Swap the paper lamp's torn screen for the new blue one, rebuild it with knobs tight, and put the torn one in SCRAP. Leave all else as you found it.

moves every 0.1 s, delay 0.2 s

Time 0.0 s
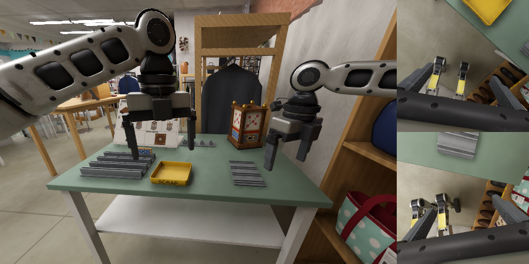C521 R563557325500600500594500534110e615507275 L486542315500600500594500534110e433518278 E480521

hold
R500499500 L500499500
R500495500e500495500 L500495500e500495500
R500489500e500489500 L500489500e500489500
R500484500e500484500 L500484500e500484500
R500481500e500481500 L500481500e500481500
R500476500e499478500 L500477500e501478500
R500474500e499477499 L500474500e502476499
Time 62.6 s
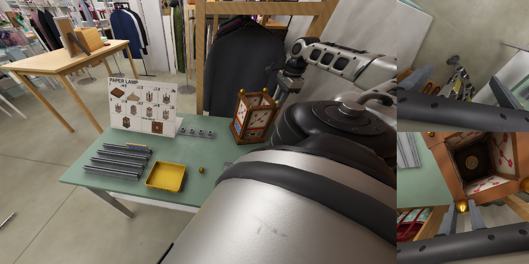C545 R593585374500600500483500599023e606532303 L401566184500600500480500598110e429537122 E450545

R500500500500447500500
R500500500500448500500
R500500500500448500500
R500500500500447500500e501503499
R500500499500451500514
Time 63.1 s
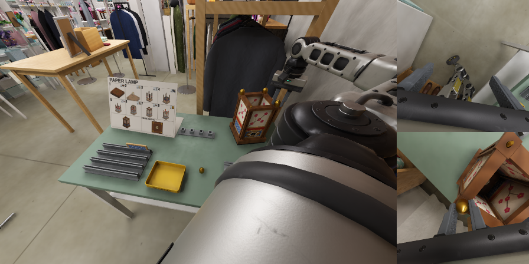C545 R593585374500600500409500542023e606532303 L401566184500600500480500598110e429537122 E450545

R500500499500469500510
hold
hold
R500500501500500501500
hold
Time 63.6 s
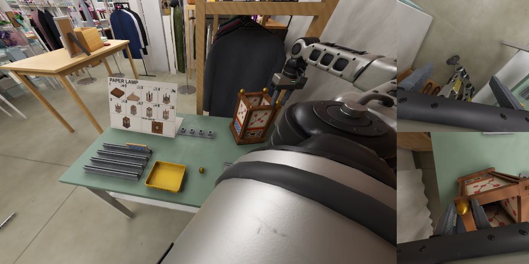C545 R593586374500600500400500496033e606533303 L401566184500600500480500598110e429537122 E450545

R500500500
hold
hold
R500500500500523500500
R500500500500547499500
R500500500500556499500
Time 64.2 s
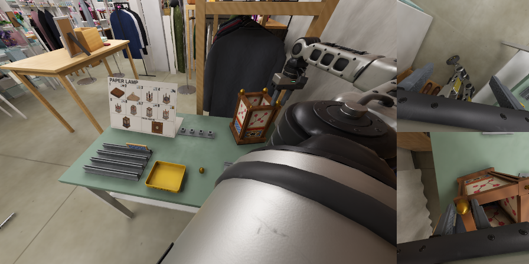C545 R593586374499600500400499508033e606532303 L401566184500600500480500598110e429537122 E450545

R500500500500556500500e500501501
R500500500500556500500
R500500500500557500500
R500500500500557500500e500501501
R500500500500557500500
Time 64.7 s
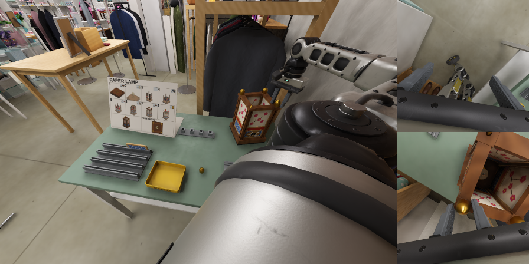C545 R593586374500600500457500590033e606532303 L401566184500600500480500598110e429537122 E450545

R500500500500556500500
R500500500500556500500e500501501
R500500500500557500500
R500500500500557500500
R500500500500556500500
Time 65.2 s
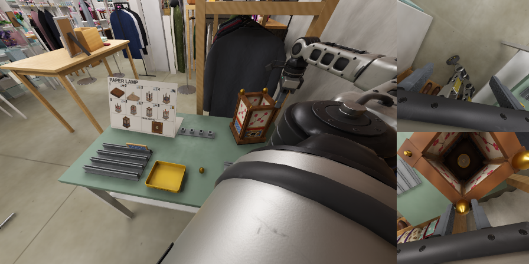C545 R593585374500600500557500582033e606532303 L401566184500600500480500598110e429537122 E450545

R500500500500556500500e500502501
R500500500500557500500
R500500500500557500500
R500500500500556500500
R500500500500556500500e500502501
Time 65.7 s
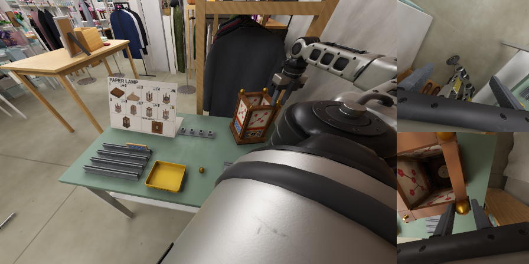C545 R593585374500600500600500492033e606532303 L401566184500600500480500598110e429537122 E450545

R500500500500557500500
R500500500500557500500
R500500500500556500500
R500500500500552500500e501503499
R500500500500533500500
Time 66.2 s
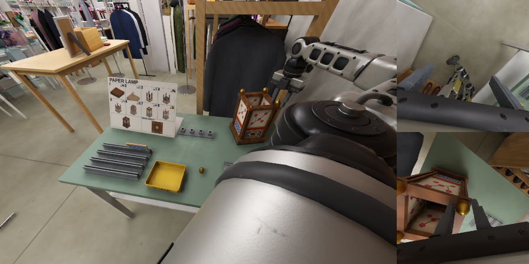C545 R593585374500600499543499410033e605531303 L401566184500600500480500598110e429537122 E450545

R500500500500513500500
hold
R500500500501500500467
R500500500
R500500500500499500500
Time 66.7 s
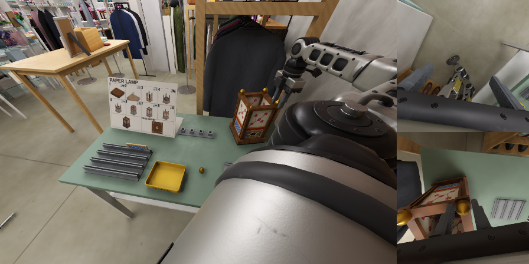C545 R593586374500600500514500401024e606533303 L401566184500600500480500598110e429537122 E450545

hold
R500500500500496500500
R500500500500477500500
R500500500500456500500
R500500500500446500500
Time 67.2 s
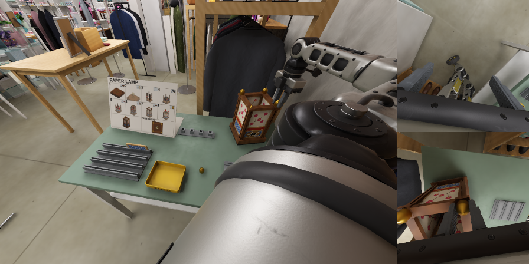C545 R593586374500600500528500404024e606533303 L401566184500600500480500598110e429537122 E450545

R500500500500444500500
R500500500500443500500e500502501
R500500500500443500500
R500500500500443500500
R500500500500443500500
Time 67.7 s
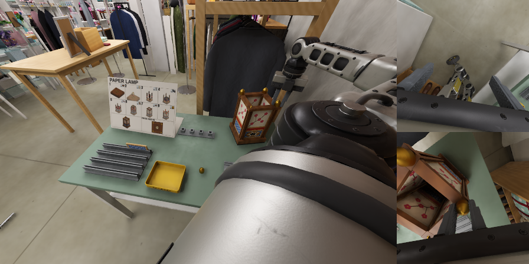C545 R593585374500600499597500475024e606532303 L401566184500600500480500598110e429537122 E450545

R501500500501444500500e501502499
R501500500501444500500
R501500500500443500500
R501500500500443499500
R500500500501444499500e501502499
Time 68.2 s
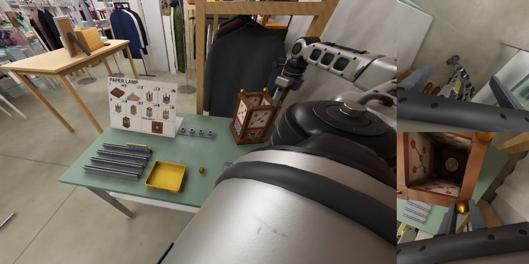C545 R593585374500600500570500571024e606532303 L401566184500600500480500598110e429537122 E450545

R501500500501444500500
R501500500501443500500
R500500500501443500500
R500500500501443499500e501503500
R500500501501443500500
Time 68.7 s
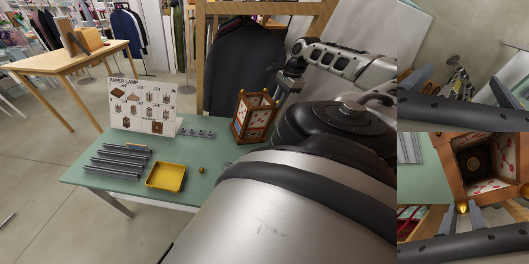C545 R593585374500600500473500596024e606532303 L401566184500600500480500598110e429537122 E450545

R500500501501444500500
R500500501500444500500
R500500500500443500500
R500500500500447500514e501503499
R500500500500467500509
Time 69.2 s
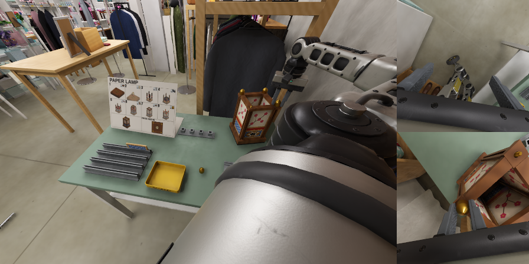C545 R593585374500600500403500525024e606532303 L401566184500600500480500598110e429537122 E450545

R500500500500488500500
hold
hold
hold
R500500500500523500500
R500500500500546500500
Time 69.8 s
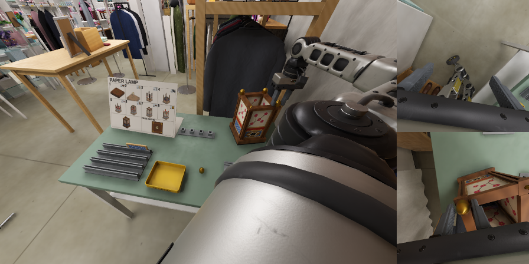C545 R593585374500600500400500496033e606533303 L401566184500600500480500598110e429537122 E450545

R500500500500556500500
R500500500500557500500
R500500500500557500500e500501501
R500500500500556500500
R500500500500556500500
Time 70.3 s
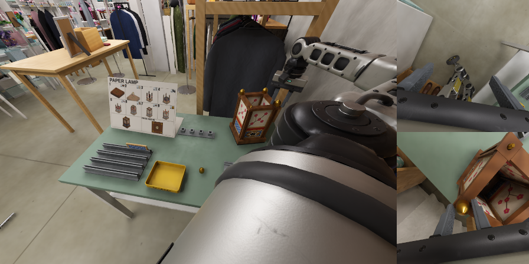C545 R593585374500600500431500573033e606532303 L401566184500600500480500598110e429537122 E450545

R500500500500556500500e500501501
R500500500500557500500
R500500500500557500500
R500500500500556500500e500501501
R500500500500556500500
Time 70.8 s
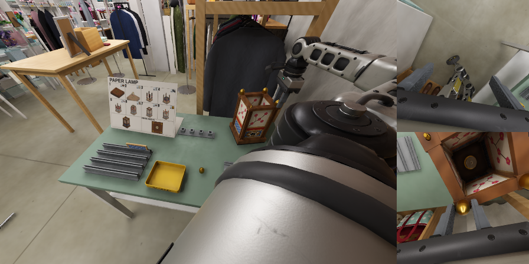C545 R593585374500600500538500592033e606532303 L401566184500600500480500598110e429537122 E450545

R500500500500557500500
R500500500500557500500
R500500500500556500500e500502501
R500500500500556500500
R500500500500557500500
